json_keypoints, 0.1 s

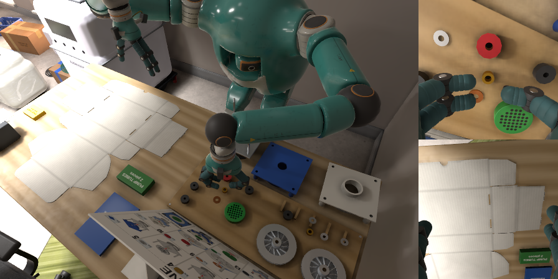R 439 -220 957, 0 0 -100, 0 100 0, 126, tips 0 -75 146, 12 74 147, -12 74 147. L 585 194 774, 0 1 -100, -34 94 0, 25, tips 0 22 129, 12 -20 130, -12 -20 130. Base. Camera 882 392 1406, -51 -40 -77, -55 83 -7
{"right": {"points": [438.3, -220.6, 1077.3, 438.3, -293.3, 957.0, 438.8, -147.2, 957.6], "thumb": [0.0, -74.9, 145.6], "index": [11.5, 73.6, 146.7], "middle": [-11.5, 73.6, 146.7]}, "left": {"points": [584.5, 193.1, 894.2, 577.0, 214.7, 774.3, 592.4, 172.7, 774.1], "thumb": [0.0, 21.6, 129.2], "index": [11.5, -20.2, 130.4], "middle": [-11.5, -20.1, 130.4]}, "base": [0.0, 0.0, 0.000]}

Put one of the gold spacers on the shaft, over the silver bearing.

{"left": {"points": [584.1, 193.9, 888.2, 578.0, 215.0, 768.1, 591.6, 172.2, 768.3], "thumb": [0.0, 21.7, 129.1], "index": [11.5, -20.4, 130.4], "middle": [-11.5, -20.3, 130.4]}, "base": [0.2, 0.1, 0.000]}
